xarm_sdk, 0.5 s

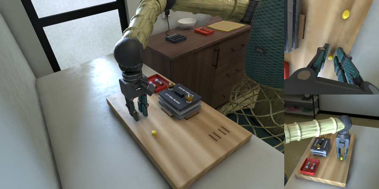R 868 105 60, 1 0 -100, 98 19 1, 26. Camera 982 591 504, -22 -77 -60, -93 35 -11
arm.set_servo_cartesian([867.8, 104.5, 60.0, 179.7, 0.1, 100.8])
arm.set_gripper_position(196)

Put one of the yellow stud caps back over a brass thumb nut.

arm.set_servo_cartesian([868.2, 104.2, 55.9, 179.7, 0.1, 100.8])
arm.set_gripper_position(0)
